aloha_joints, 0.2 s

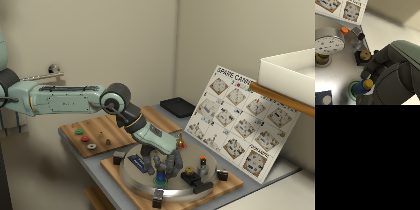R joints 91 0 97 3 -60 -4, 96 -499 94, 1 0 -100, 3 -100 0, 31, tips 19 31 148, 31 82 150, 8 81 150, -13 48 80. Torso joints 816. Base. Camera -764 -607 696, 90 13 -41, 15 -99 3
[1.595, -0.009, 1.692, 0.045, -1.039, -0.066, 0.27, 0.019, 0.031, 0.148, 0.031, 0.082, 0.150, 0.008, 0.081, 0.150, -0.013, 0.048, 0.080, 0.816, 0.000, 0.000, 0.000]

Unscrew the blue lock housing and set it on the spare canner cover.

[1.513, -0.017, 1.699, -0.172, -1.051, 0.283, 0.28, 0.019, 0.031, 0.148, 0.031, 0.081, 0.150, 0.008, 0.081, 0.150, -0.013, 0.048, 0.079, 0.816, 0.000, 0.000, 0.000]
